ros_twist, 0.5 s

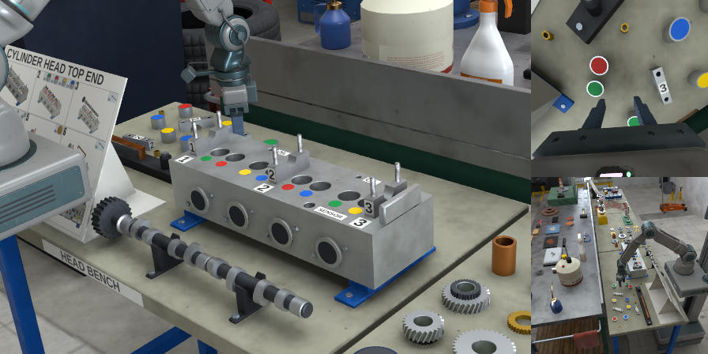R 564 -59 57, 0 1 -100, 64 77 1, 50. Base. Camera -470 -1262 712, 61 67 -43, 71 -70 -9

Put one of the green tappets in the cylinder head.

twist: {linear: {x: -0.020, y: -0.009, z: 0.021}, angular: {x: 0.00, y: 0.00, z: -0.31}}
gripper: {position: 0.050}
cmd_vel: {linear: {x: 0.000, y: 0.000}, angular: {z: 0.000}}
